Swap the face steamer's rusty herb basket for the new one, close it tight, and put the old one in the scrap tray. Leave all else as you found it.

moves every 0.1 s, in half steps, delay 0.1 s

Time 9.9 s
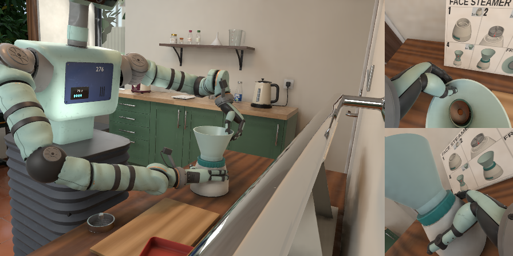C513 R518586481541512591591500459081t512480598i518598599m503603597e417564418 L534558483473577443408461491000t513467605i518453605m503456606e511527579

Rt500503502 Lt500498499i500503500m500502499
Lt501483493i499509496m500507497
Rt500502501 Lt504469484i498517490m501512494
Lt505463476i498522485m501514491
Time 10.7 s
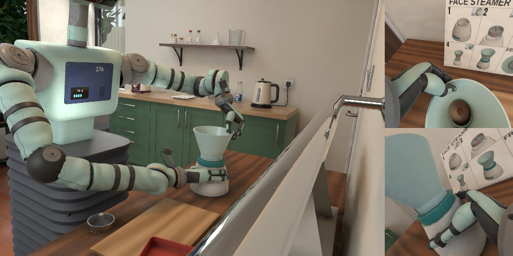C513 R518586481541512591591500459081t513484600i518598599m503603597e417564418 L534558483473577443408461491000t513464604i518457604m502457605e511527579

hold
L499494502
L500492500
Rt500502500 L500490500
Rt499502500 L500486500
Rt499503501m500498501 L500482500
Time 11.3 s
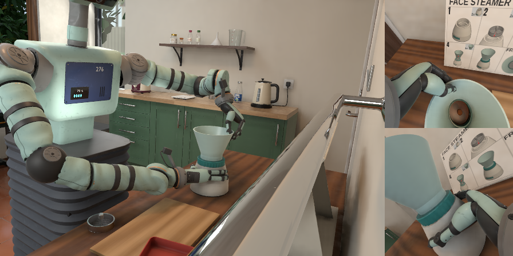C513 R518586481541512591591500459081t513485600i518597600m503602598e417564418 L534557484473577443408461491000t512464604i517456604m503456606e511527579

Rt499504502i499494503 L497476500
Rt499505502i499493503m500497501 L496468499
Rt499506502i499492503m500497501 L494466498
Rt499508502i500491503m500496501 L494468501
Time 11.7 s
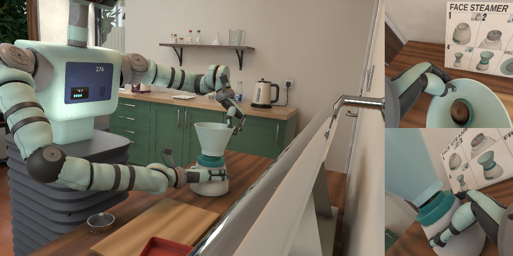C513 R518586481541512591591500459081t513485601i518597600m503601598e417564418 L534553484473577443408461491000t513464604i517456604m503457606e511524579

Rt499509502i500491503 L494474501
Rt499510503i500490504 L497482500
Rt499511503m500496501 L497488500
Rt499512504i499489504m500495502
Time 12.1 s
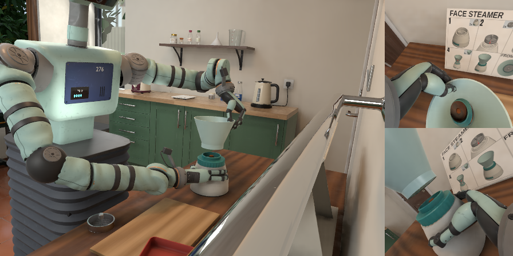C513 R518586481541512591591500459081t513486601i518596600m504601598e417564418 L534548484473577443408461491000t513464604i517456604m503457606e512521579

Rt499513504i499488504
Rt499514504
Rt499516503i499487504m500495501
Lt506465477m501516490
Rt499518504i499486505m500494502
L496494512500498500500
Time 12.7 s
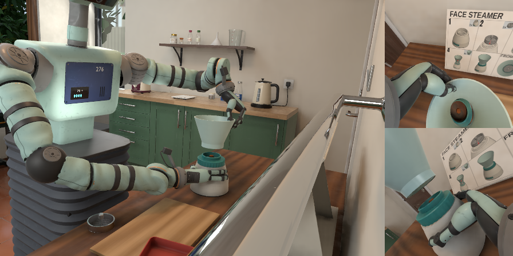C513 R518586481541512591591500459081t513486601i518596601m504600598e417564418 L534548484473577443408461491000t513464604i517456604m504457606e512521579

Rt499520504i499484505m500493502 L498494533500492500500
L499496559502486501500
Rt499522504i499483505m500492502 L499496582503482500500
Rt499523504i499482505 L498496596503478500500
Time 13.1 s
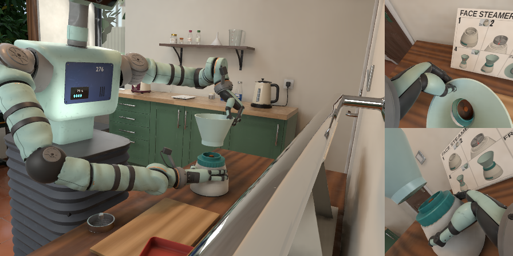C513 R518586481541512591591500459081t513486601i518595601m504600599e417564418 L535548495479578441410462482000t513464604i517456604m504457605e508516590

Rt499525504 L499496599504478501500
L500496597504478501500
Rt499527504i499480505m500491502 L500496597504478501500
L499504589504478501500
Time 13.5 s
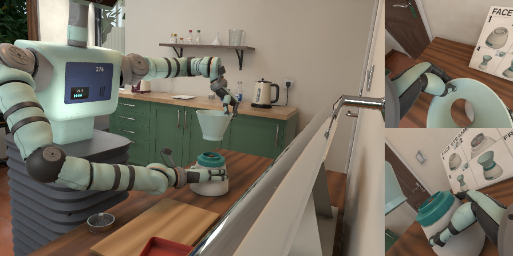C513 R518586481541512591591500459081t513487601i518595601m504600599e417564418 L535548517489579440414462466000t513464604i517456604m504457605e495502606

Rt499529504i499479505m500490502 L499514579504478501500
L499532562504484501500
Rt499532504i499478505 L498550543503492500500
L499564524
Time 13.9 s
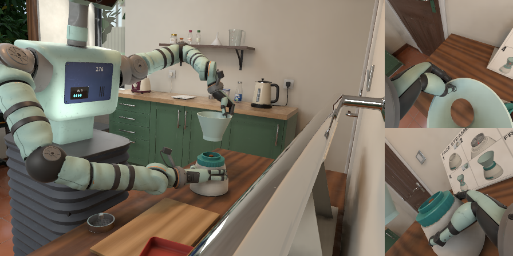C513 R518586481541512591591500459081t513487601i518595601m504599599e417564418 L536555531496581441419463455000t513464604i517456604m504457605e487490610

Rt499534503i499477505m500489503 L497574510
L498580503
Rt499536503i499476505 L497582500
Rt499538503i499475505 L496572499
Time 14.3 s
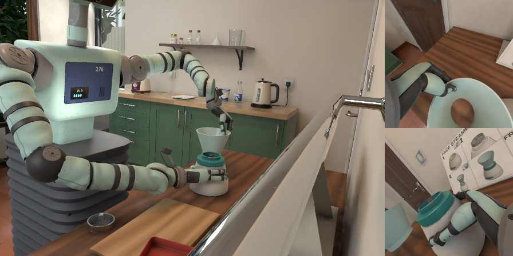C513 R518586481541512591591500459081t513487601i518594601m504599599e417564418 L536573532496581441419463455000t513464604i517456604m504457605e490503611

L497554500
L497540500
L497528500
L496516499
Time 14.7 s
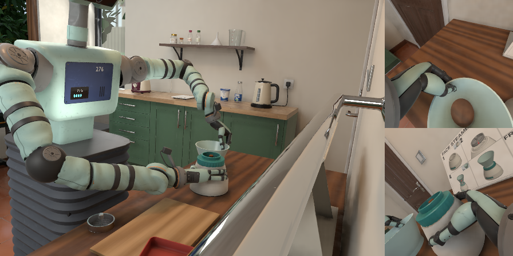C513 R518586481540512591591500459081t513487602i518594601m504599599e417564418 L536583532496581441419463455000t513464604i517456604m504457605e491511611

hold
L497498500
hold
Lt505467479i498520488
L498496499t502482492i499510495m500507496
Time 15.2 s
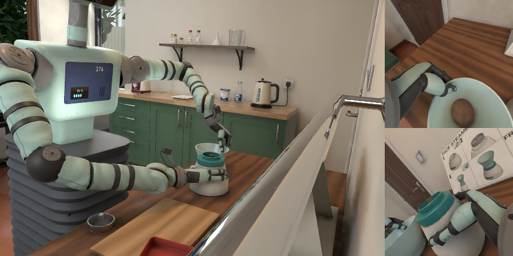C513 R518586481540512591591500459081t513487602i518594601m504599599e417564418 L536585532496581441419463455000t513464604i518456604m504457605e491513611

Lt499500500i499500500m500500501
Lt500501500i500499500m500499500
Lt500501500i501499500m500498500
Lt500501499i500498499m500498499
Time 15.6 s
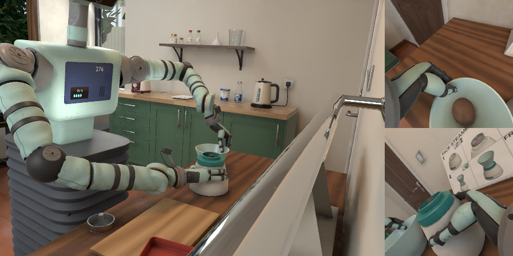C513 R518586481540512591591500459081t513487602i518594601m504599599e417564418 L536585532496581441419463455000t513467605i517454605m504456606e491513611

Lt500502499i500497499m500497499
L503482502t500509499i500490500m500491499
L510458507t500514500i500485501m500486500
L511448506502508497500t500518500i500482501m500484500
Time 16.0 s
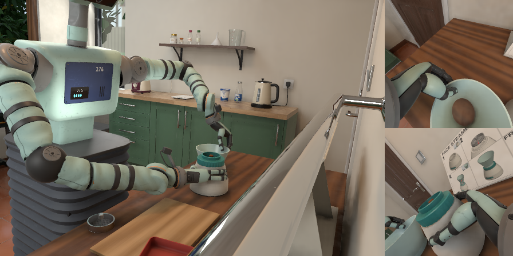C513 R518586481540512591591500459081t513487602i518594601m504599599e417564418 L537582532496581441419463455011t513472604i518448604m504449605e491512611

L507452498505520494500t499518501i500482501m500483501
L501460488511532488500t499519500i500482500m500482500
L498470483515546484500t500519500i500482500m499481500
L494474481516552482500t500518499i500486499m499481499
